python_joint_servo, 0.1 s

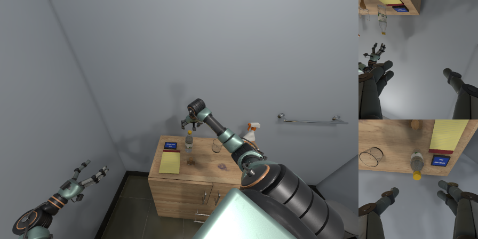R joints 20 48 97 -147 94 127, 556 -533 1131, 37 -27 -89, 58 81 -1, 80, tips 0 -49 145, 12 49 147, -12 47 146. L joints 22 0 71 -92 62 7, 650 34 1113, 47 -88 -1, 88 47 -6, 104, tips 0 61 146, 12 -60 147, -12 -60 147. Torso joints 867. Camera 121 -58 1645, 62 -53 -58, -65 -76 0
right.servo_j([0.354, 0.839, 1.696, -2.574, 1.639, 2.215])
right.gripper.move(0.080)
right.move_thumb(0.000, -0.049, 0.145)
right.move_index(0.012, 0.049, 0.147)
right.move_middle(-0.012, 0.047, 0.146)
left.servo_j([0.390, 0.007, 1.232, -1.602, 1.079, 0.117])
left.gripper.move(0.104)
left.move_thumb(0.000, 0.061, 0.146)
left.move_index(0.012, -0.060, 0.147)
left.move_middle(-0.012, -0.060, 0.147)
torso.move(0.867)

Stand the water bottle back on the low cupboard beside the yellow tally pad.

finish()
